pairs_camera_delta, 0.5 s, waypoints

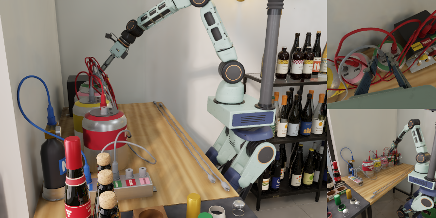R -320 -185 1566, -65 73 20, -4 -29 96, 31. Base. Camera 551, 0 -96 -29

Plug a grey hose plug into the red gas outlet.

position x=+155 y=+7 z=-42 rotation rx=-11.6 ry=+16.5 rz=-17.0 | base forward=+0 left=+0 turn_left=+0.0
